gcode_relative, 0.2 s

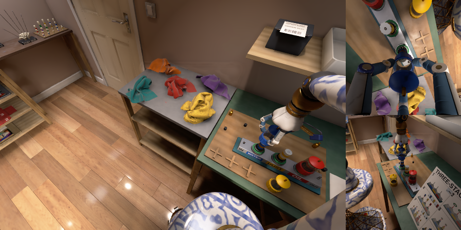R 467 29 178, 0 1 -100, -56 83 1, 43, tips 0 -28 146, 26 15 146, -26 15 146. Base. Camera 4 192 682, 53 34 -78, 54 -84 0

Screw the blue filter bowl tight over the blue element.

G91 G1 X0.4 Y-1.5 Z-2.2 A0.0 B0.0 C0.0 S28.1
